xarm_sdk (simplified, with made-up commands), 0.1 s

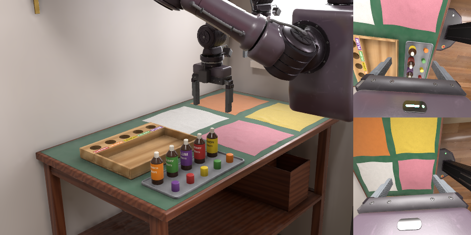R 420 -212 262, 0 0 -100, -100 -1 0, 110. L 382 108 172, 0 0 -100, -100 -1 0, 110. Base. Camera -446 1172 598, 64 -70 -33, -74 -67 -3
right.set_servo_cartesian([419.7, -211.7, 261.7, -180.0, 0.2, -89.5])
right.set_gripper_position(850)
left.set_servo_cartesian([381.6, 107.9, 172.2, -180.0, -0.2, -89.7])
left.set_gripper_position(850)
base.move(0.0, 0.0, 0.0)

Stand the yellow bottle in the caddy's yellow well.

right.set_servo_cartesian([419.7, -211.4, 261.7, -180.0, 0.2, -89.5])
left.set_servo_cartesian([381.4, 108.2, 169.0, -180.0, -0.2, -89.7])
